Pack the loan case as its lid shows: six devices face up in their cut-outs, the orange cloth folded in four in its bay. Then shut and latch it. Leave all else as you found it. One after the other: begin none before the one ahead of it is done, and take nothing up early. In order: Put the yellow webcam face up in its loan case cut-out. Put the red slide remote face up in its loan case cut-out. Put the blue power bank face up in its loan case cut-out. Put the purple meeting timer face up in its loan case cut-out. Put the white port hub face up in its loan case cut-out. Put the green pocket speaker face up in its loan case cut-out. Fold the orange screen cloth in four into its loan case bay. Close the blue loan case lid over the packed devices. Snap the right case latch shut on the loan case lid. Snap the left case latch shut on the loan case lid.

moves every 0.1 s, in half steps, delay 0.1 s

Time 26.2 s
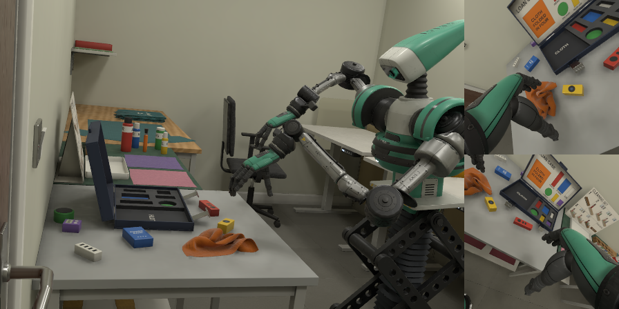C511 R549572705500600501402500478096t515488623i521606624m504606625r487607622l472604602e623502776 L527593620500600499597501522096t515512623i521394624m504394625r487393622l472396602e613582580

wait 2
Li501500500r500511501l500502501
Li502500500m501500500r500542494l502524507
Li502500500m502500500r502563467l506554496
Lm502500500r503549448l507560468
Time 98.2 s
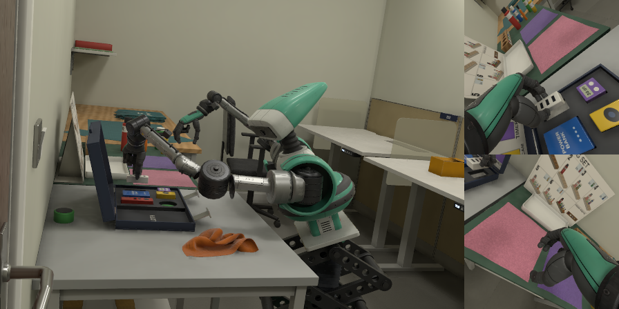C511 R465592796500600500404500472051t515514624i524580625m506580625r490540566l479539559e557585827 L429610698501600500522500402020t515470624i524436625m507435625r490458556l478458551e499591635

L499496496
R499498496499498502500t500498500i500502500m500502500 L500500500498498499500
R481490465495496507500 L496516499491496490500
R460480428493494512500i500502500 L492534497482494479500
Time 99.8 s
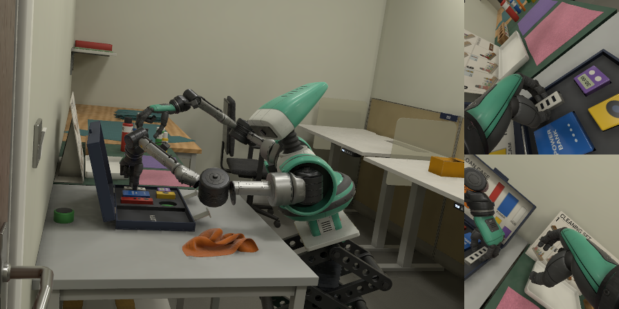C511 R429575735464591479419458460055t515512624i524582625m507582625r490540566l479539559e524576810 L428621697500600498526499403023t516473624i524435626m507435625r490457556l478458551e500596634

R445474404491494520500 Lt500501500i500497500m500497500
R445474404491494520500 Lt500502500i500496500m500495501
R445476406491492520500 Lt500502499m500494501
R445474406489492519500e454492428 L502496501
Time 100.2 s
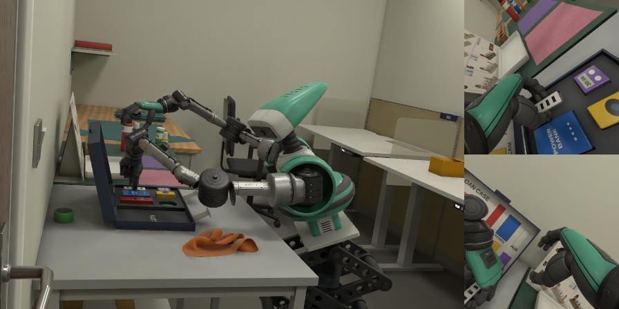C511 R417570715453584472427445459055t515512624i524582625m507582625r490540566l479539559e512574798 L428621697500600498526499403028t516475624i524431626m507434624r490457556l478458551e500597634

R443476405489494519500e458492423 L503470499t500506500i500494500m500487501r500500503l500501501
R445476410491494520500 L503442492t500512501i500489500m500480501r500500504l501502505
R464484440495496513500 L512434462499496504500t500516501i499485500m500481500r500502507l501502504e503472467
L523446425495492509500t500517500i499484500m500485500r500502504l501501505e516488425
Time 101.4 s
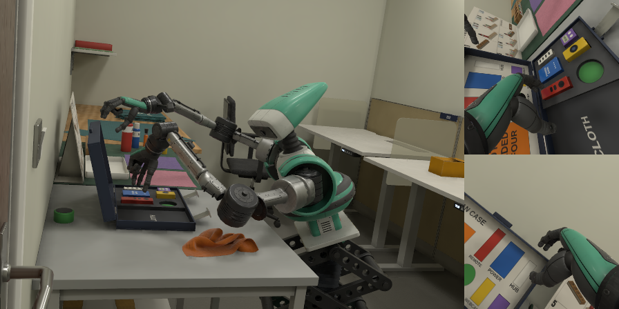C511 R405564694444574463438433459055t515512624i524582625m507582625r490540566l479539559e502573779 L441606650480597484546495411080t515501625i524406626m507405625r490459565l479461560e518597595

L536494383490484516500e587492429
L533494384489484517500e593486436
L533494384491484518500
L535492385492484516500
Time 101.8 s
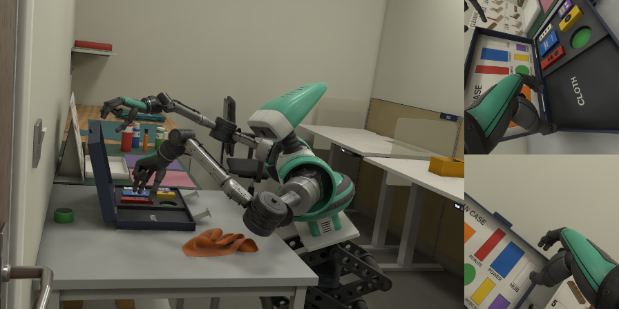C511 R405564694444575463438433459055t515512624i524582625m507582625r490540566l479539559e502573779 L448605625470592475557496418080t515501625i524406626m507405625r490460566l479461560e536596580

L536494383490484516500
L536494383490484516500
L533494384490484516500
L533494391492484516500
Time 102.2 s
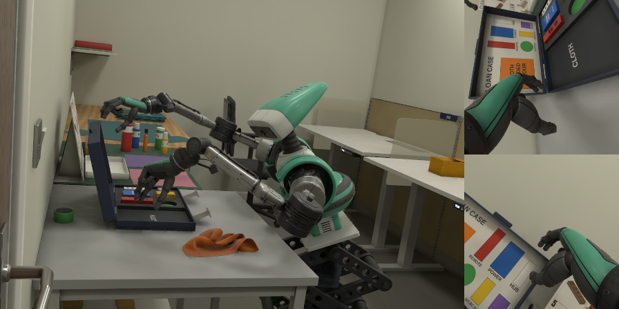C511 R405564694444575463438433459055t515512624i524582625m507582625r490540566l479539559e502573779 L455603600463586465566498425080t515501625i524406626m507405625r490460566l479461560e557592572

L522496427494488511500
L511498470
hold
L497500501500500500500
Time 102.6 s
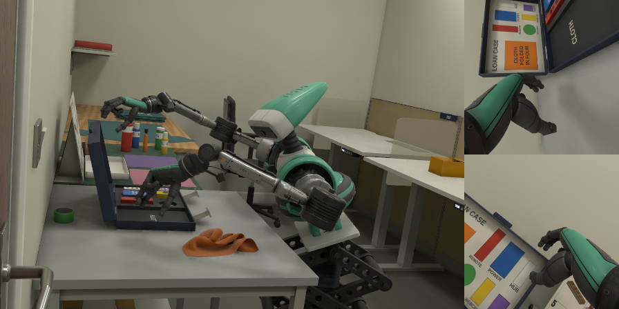C511 R405564694444575464438433459055t515512624i524582625m507582625r490540566l479539559e502573779 L459602587460582459571500430080t515501625i524406626m507405625r490460566l479461560e571585571

hold
hold
hold
R465508496
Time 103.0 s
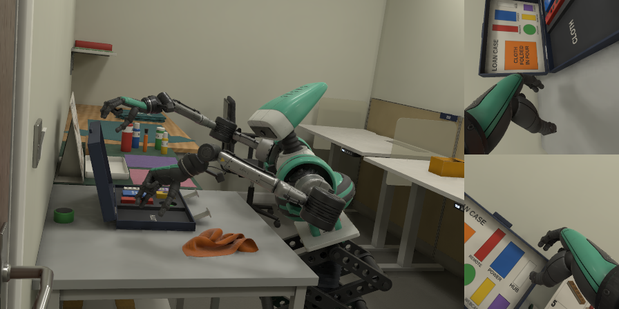C511 R405564694444575464438433459055t515512624i524582625m507582625r490540566l479539559e502573779 L459602587460582459571500430080t515501625i524406626m507405625r490460566l479461560e571586571

R432518493
R418526492
R426526492499498502500
R456534497
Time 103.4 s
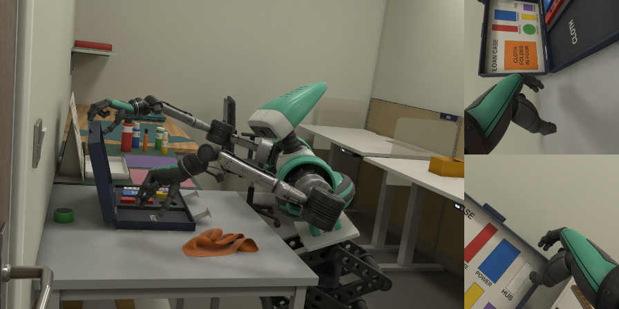C511 R392568693445575463438434458055t515512624i524582625m507582625r490540566l479539559e499575770 L459603587460582459571500430080t515501625i524406626m507405625r490460566l479461560e571586571

R490540503
R522524510e507504545
R542506513
R560486515t498499500
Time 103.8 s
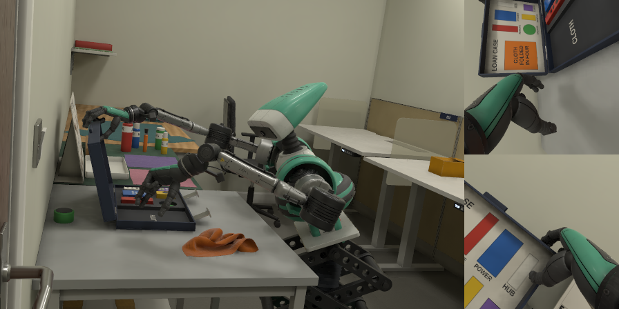C511 R391574694444574463438433458056t516512624i524583625m507582625r490540566l479539559e498578768 L459603588460582459571500430080t515501625i524406626m507405625r490460566l479461560e571586571

R575478516
R586480520i500497500
R592484523i500496500
R598492523e539498574
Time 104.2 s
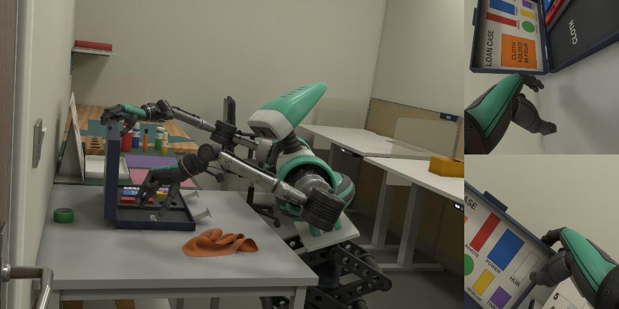C511 R407570697444574463439433459057t515511624i524585625m507582625r490540566l479539559e503577783 L459602587460582460571500430080t515501625i524406626m507405625r490460566l479461560e571586571

R602500524i499496500
R606510525500498500500
R604522525497494503500
R600534523494480506500
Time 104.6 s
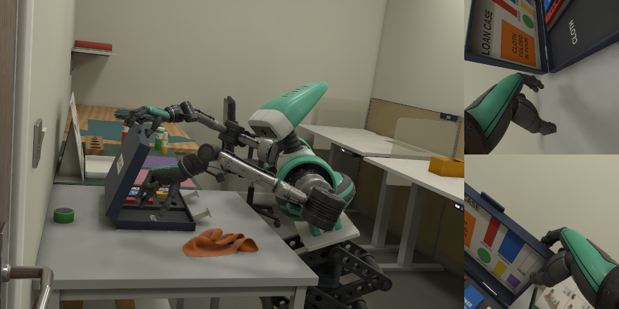C511 R428571703443573462439432459056t515511624i523581625m507582625r490540566l479539559e511578798 L459602587460582460571500430080t515501625i524406626m507405625r490460566l479461560e571585571

R594548521493468508500i500501500e568528571
R585562518493464508500e569530563
R573572516491464507500e566532554
R559580513491466507500e556524539
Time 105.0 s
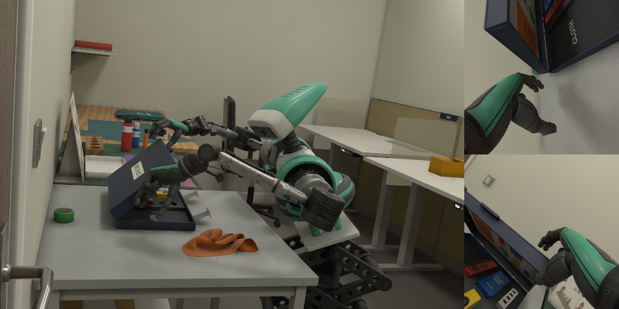C511 R447582706448568448453426452056t515511624i523581625m507582625r490540566l479539559e524585812 L459602588460582460571500430080t515501625i524406626m507405625r490460566l479461560e571586571

R548578509492470505500t500501500e544498526 L497500503
R532566505492476504500e529464515 L474500512
R518550504492482504500e515450505 L450500520
R511542504494486504500t500501500e506460500 L435500527
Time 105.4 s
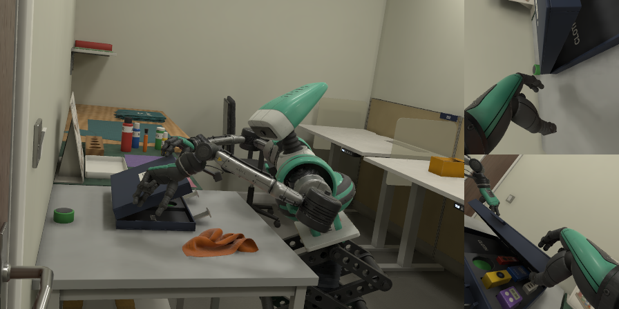C511 R456597708457562435466422448056t515511624i523582625m507582625r490540566l479539559e534586819 L456602589460582460571500430080t515501625i524406626m507405625r490460566l479461560e569587571

R511546504495484502500 L422500533e404536518
R511550504495482502500 L404498542e388534532
R506540502495486502500t500502500 L392498546e379528546
R502520501 L387500548e384518556
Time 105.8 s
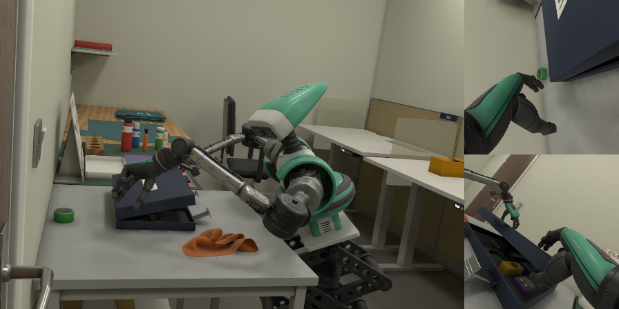C511 R459606708463558428473419448056t515511624i523582625m507582625r490540566l479539559e535580818 L438602596460583460571500430080t515501625i524406626m507405625r490460566l479461560e548595575

L389500549
Rt499502500 L389498549
L389498547
R498498499 L392500546
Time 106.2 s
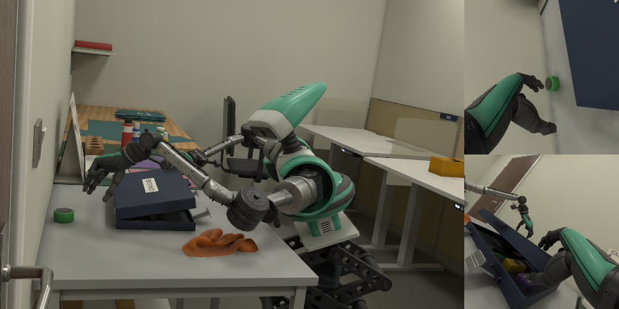C511 R459608708464558427474418448056t515511624i523582625m507582625r490540566l479539559e534581818 L414603606461583460571500430080t515501625i524406626m507405625r490460566l479461560e525597588

L400518542
L410546538
L437550526
L471526511
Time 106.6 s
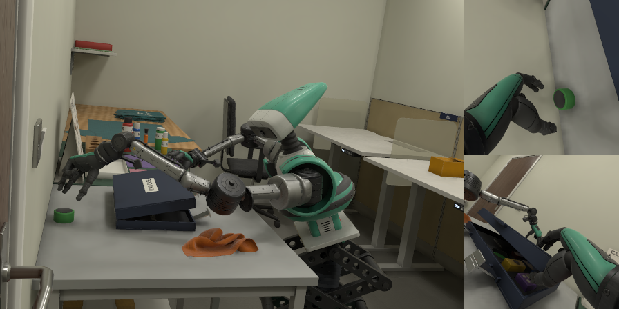C511 R459608708464558427474418448056t515511624i523582625m507582625r490540566l479539559e534581818 L395609615461583460571499430080t515501625i524406626m507405625r490460566l479461560e509593607

hold
hold
Rt500503499
hold
